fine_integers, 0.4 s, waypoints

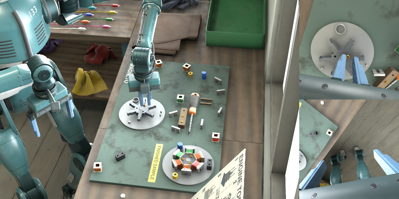R 408 -84 256, 0 0 -100, 0 -100 0, 110. L 362 305 64, 0 0 -100, 58 82 0, 16. Base. Camera 1441 -525 1301, -58 46 -67, 65 76 -5
40814,-8403,25623,31415,-3,3,11000,36200,30463,6421,9497,29909,-29,1556,0,0,0

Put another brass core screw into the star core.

40812,-8403,25629,31416,-1,3,11000,41264,33352,7876,1432,31338,-16,1856,-2,-8,0
